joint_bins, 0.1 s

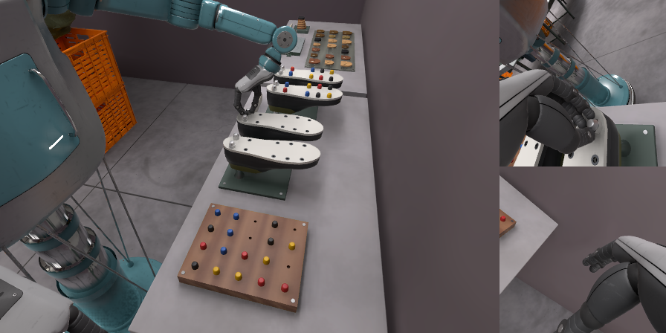R joints 29 34 -29 137 24 -107 46, 407 -197 240, 0 0 -100, 100 0 0, 96, tips 15 -12 123, 21 106 124, 4 106 125. L joints 54 61 -61 57 101 -105 -144, 358 488 122, 1 -2 -100, 72 69 -1, 7, tips 11 -37 123, 24 -61 125, 6 -58 125. Torso joints 401. Base. Camera 627 -218 586, -26 68 -68, 94 34 -1

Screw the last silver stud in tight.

128 128 128 128 128 128 128 255 128 128 128 128 128 128 128 128 128 128 128 128 129 128 128 128 54 129 129 128 128 127 128 128 128 128 128 128 128 128
